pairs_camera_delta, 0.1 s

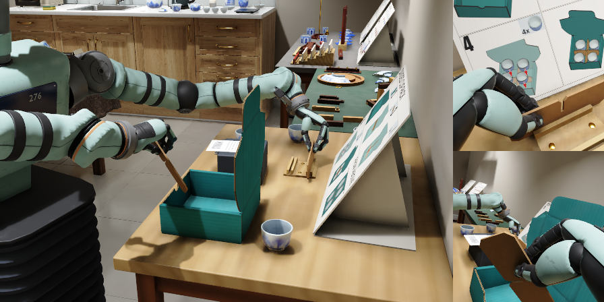R -129 -5 944, 10 43 89, 82 -54 17, 0, tips 12 34 104, 17 43 105, 4 44 105. L 226 -7 1284, -13 98 -16, -96 -9 25, 0, tips 13 -33 103, 18 -43 105, 2 -44 104. Base. Camera 521, -1 -93 -37

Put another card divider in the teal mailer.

R: position x=-1 y=+3 z=-4 rotation rx=-5.3 ry=-2.4 rz=-3.6 grip=+1 thumb thumb_x=+5 thumb_y=+29 thumb_z=-16 index index_x=-1 index_y=-20 index_z=-11 middle middle_x=+0 middle_y=-11 middle_z=-6 | L: position x=-4 y=-24 z=-10 thumb thumb_x=+4 thumb_y=-27 thumb_z=-15 index index_x=-3 index_y=+21 index_z=-11 middle middle_x=+1 middle_y=+7 middle_z=-4 | base forward=+0 left=+0 turn_left=+0.0
